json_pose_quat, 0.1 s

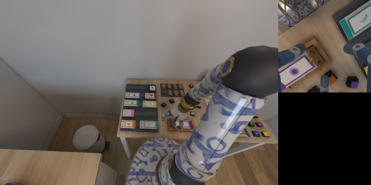R 340 -37 61, -1 21 -98, 89 44 9, 80, tips 0 -48 146, 41 24 146, -42 24 146. Base. Camera 16 153 742, 62 1 -78, 2 -100 0
{"arm": {"position": [0.340, -0.037, 0.061], "rotation": [0.061, -0.522, -0.846, -0.089], "gripper": 0.080, "thumb": [0.000, -0.048, 0.146], "index": [0.041, 0.024, 0.146], "middle": [-0.042, 0.024, 0.146]}, "base": [0.000, 0.000, 0.000]}

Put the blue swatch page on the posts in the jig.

{"arm": {"position": [0.342, -0.036, 0.090], "rotation": [0.061, -0.522, -0.846, -0.088]}}
